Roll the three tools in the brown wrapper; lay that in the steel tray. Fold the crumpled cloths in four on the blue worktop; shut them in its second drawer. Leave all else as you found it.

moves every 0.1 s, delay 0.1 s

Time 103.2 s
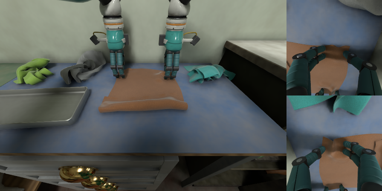C543 R525554341500600498500498400045t500468645i512531647m488530647e571482285 L478555343500600497500503600044t500531645i512470646m488470646e433486285 E500543

Rt500505500i500494500m500495500 Lt500495500i500505500
Rm500495500 Lm500504500
Rt500500499i500494500m500495500 Li500505500m500504500
Ri500494500m500495500 Lt500495500i500505500m500504500
Rm500495500 Lt500495500i500505500m500504500
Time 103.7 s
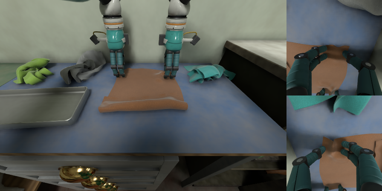C543 R525554341500600498499498400039t500468645i512526647m488523647e571482285 L478555343500600498500502600038t500530646i512474647m488475646e433486285 E500543

Rt500499501i500497500m500495500 Li500505500m500504500
Ri500499500m500495500 Lt500494500i500505500m500504501
Rm500495500 Li500505500m500504500
Ri500499499m500495500 Lt500494499i500505500m500505500
Rt500499500m500495500 Lt500493499i500505500m500505500
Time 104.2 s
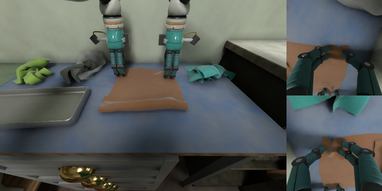C543 R525553341500600498499498400036t500467645i512525647m488516647e571482285 L478555343500600498500502600031t500529646i512481647m488481647e433486285 E500543

Rm500495499 Li500505500m500505500
Rm500494500 Li500505500m500505500
Lt500494500i500506500m500505500
Rm500499499 Lt500494500i500506500m500505500
Rt500509499i500494499m500494497 Lt500494500i500506500m500505500
